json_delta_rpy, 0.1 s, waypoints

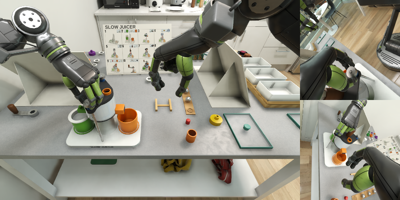R 386 -45 1129, 0 -1 -100, 57 82 -1, 35, tips 15 22 125, 24 72 126, 7 72 125, -10 40 66, -22 39 60. L 432 185 1041, 0 -1 -100, 38 93 -1, 22, tips 14 -28 124, 24 -66 126, 6 -65 125, -10 -42 57, -22 -41 52. Base. Head 0 41. Camera 107 1 1337, 75 0 -66, 0 -100 0

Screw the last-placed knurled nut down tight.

{"right": {"position": {"x": 0.4, "y": 0.6, "z": -0.3}, "grip": 0.38, "thumb": {"thumb_x": 0.1, "thumb_y": 0.1, "thumb_z": 0.0}, "index": {"index_x": 0.0, "index_y": 0.4, "index_z": 0.1}, "middle": {"middle_x": 0.0, "middle_y": -0.4, "middle_z": 0.1}, "ring": {"ring_x": -0.1, "ring_y": -0.8, "ring_z": -0.6}, "little": {"little_x": -0.1, "little_y": 1.0, "little_z": -1.4}}, "left": {"position": {"x": -0.3, "y": 0.2, "z": 0.3}, "rotation": {"roll": 0.2, "pitch": 0.0, "yaw": 0.2}, "grip": 0.09, "thumb": {"thumb_x": 1.0, "thumb_y": 0.0, "thumb_z": 0.0}, "index": {"index_x": 0.0, "index_y": 1.0, "index_z": 0.0}, "middle": {"middle_x": 0.0, "middle_y": 1.0, "middle_z": 0.0}, "ring": {"ring_x": -0.3, "ring_y": 0.5, "ring_z": 0.1}, "little": {"little_x": 0.4, "little_y": 0.0, "little_z": 0.1}}, "base": {"forward": 0.0, "left": 0.7, "turn_left": 0.0}, "head": {"pan": -0.9, "tilt": 0.8}}
